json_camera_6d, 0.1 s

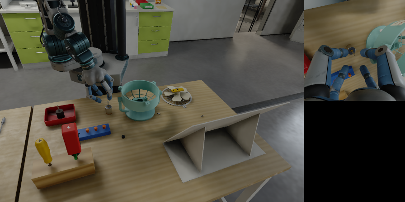R -225 -28 870, 23 73 64, 76 28 -59, 50, tips 0 -35 157, 34 0 157, 0 35 158, -34 0 158. Base. Camera 654, 8 -78 -62
{"arm": {"position": [-0.225, -0.028, 0.870], "rotation": [0.613, -0.620, 0.490, 0.755, 0.277, -0.594], "gripper": 0.050, "thumb": [0.000, -0.035, 0.157], "index": [0.034, 0.000, 0.157], "middle": [0.000, 0.035, 0.158], "ring": [-0.034, 0.000, 0.158]}, "base": [0.000, 0.000, 0.000]}

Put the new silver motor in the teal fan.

{"arm": {"position": [-0.221, -0.010, 0.887], "rotation": [0.612, -0.620, 0.490, 0.756, 0.278, -0.592], "gripper": 0.050, "thumb": [0.000, -0.035, 0.157], "index": [0.035, 0.000, 0.158], "middle": [0.000, 0.035, 0.158], "ring": [-0.034, 0.000, 0.157]}, "base": [0.000, 0.000, 0.000]}
